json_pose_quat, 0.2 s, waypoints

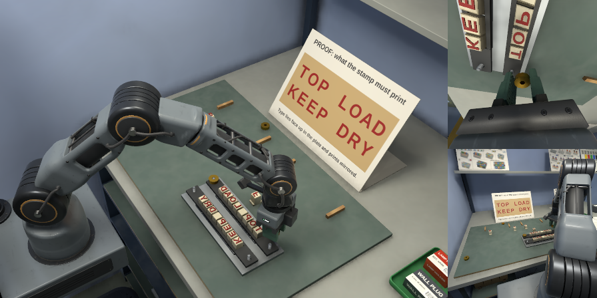R 499 -267 80, 1 0 -100, 91 42 1, 27. Base. Camera -12 -851 1070, 39 62 -69, 84 -54 0
{"arm": {"position": [0.499, -0.267, 0.080], "rotation": [0.002, 0.540, 0.842, 0.004], "gripper": 0.027}, "base": [0.000, 0.000, 0.000]}

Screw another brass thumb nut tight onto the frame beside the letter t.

{"arm": {"position": [0.484, -0.277, 0.080], "rotation": [0.001, 0.424, 0.906, 0.004], "gripper": 0.000}}
